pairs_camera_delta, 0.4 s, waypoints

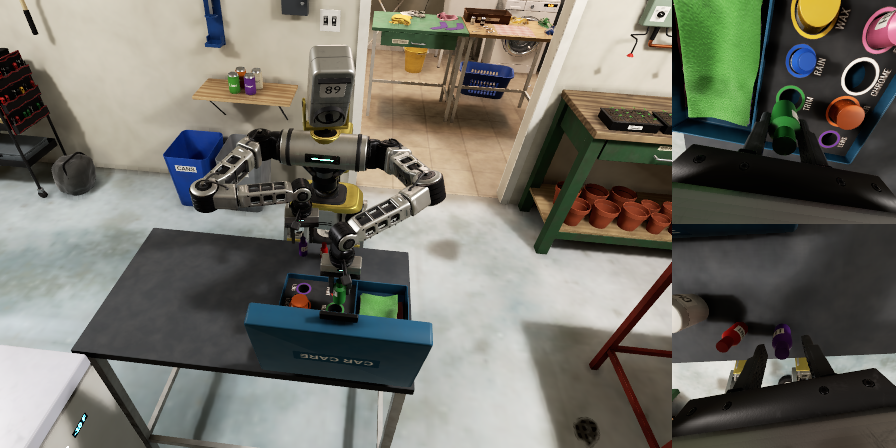R -117 52 1418, -4 76 65, -100 2 -8, 49. L 11 191 1202, -3 76 65, -99 -9 6, 37. Base. Camera 1040, 4 -76 -65

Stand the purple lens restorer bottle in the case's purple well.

R: position x=-1 y=+16 z=+13 rotation rx=-0.5 ry=+0.2 rz=-0.3 | L: position x=-8 y=+14 z=+5 rotation rx=+0.8 ry=-0.3 rz=-0.4 grip=-4 | base forward=+0 left=+0 turn_left=+0.0
